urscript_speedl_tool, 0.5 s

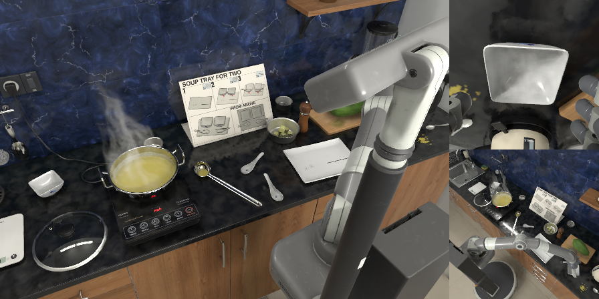R 752 984 1301, 21 93 30, -83 0 56, 124, tips 0 -75 176, 30 72 178, 0 73 178, -30 72 178. Base. Camera 1086, -1 66 75, 100 1 0

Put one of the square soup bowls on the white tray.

speedl(in_tool([0.035, 0.001, 0.083, 0.00, 0.01, 0.01]), a=5)
rq_move(47)
set_thumb([0.000, 0.000, 0.000])
set_index([0.000, 0.000, 0.000])
set_middle([0.000, 0.000, 0.000])
set_ring([0.000, 0.000, 0.000])
set_base([0.000, 0.000, 0.000])
